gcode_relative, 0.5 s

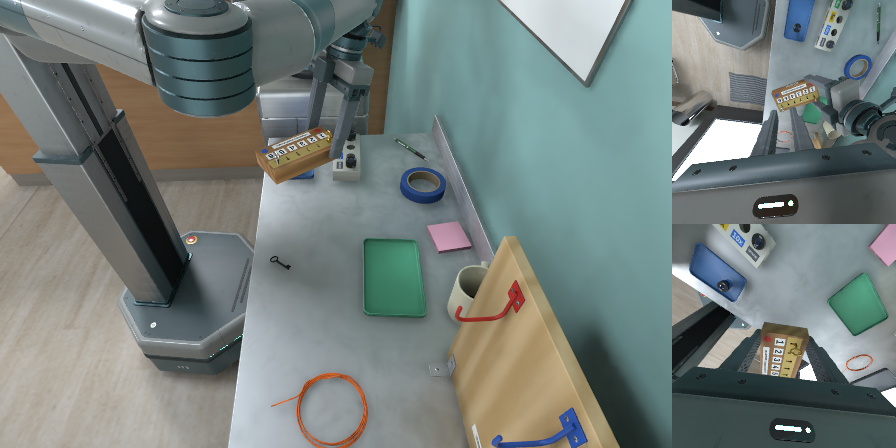R 550 -169 206, -22 -18 -96, 63 -77 0, 80. L 445 -167 397, 10 -22 -97, 90 44 0, 22. Camera 632 -808 649, -6 68 -73, 100 8 -1

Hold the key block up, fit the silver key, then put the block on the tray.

T1 G91 G1 X-4.7 Y37.6 Z34.0 A-0.2 B0.3 C-14.0 S69.5
T2 G91 G1 X-0.4 Y-11.4 Z-70.3 A-0.5 B-0.6 C-2.9 S22.3
